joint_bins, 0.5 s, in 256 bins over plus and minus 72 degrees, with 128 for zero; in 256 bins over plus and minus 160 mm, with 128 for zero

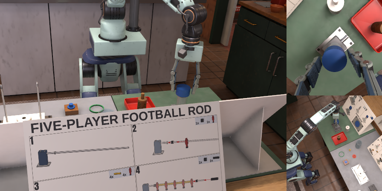R joints 2 44 32 76 -24 66 -123, 595 175 128, 1 0 -100, -43 -90 -1, 66. Torso joints 354. Camera 1568 -290 686, -83 26 -50, 26 96 7

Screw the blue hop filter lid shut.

135 132 140 127 118 131 73 86 128
